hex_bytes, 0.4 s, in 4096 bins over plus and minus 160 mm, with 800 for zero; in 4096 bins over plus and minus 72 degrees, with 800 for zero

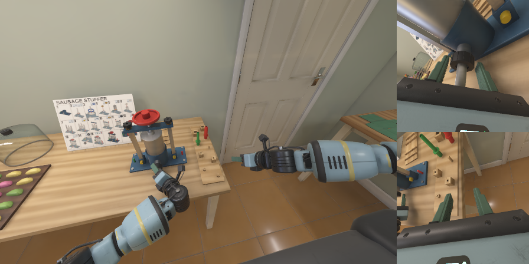R 188 491 395, -42 69 60, 91 26 33, 44. L -196 549 374, -61 23 76, 44 89 9, 56. Base. Head -12 40. Camera 1364, 0 64 77, 100 0 0

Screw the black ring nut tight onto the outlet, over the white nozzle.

8008008008008008009957F77F580E6A68005A67DC800800800800800
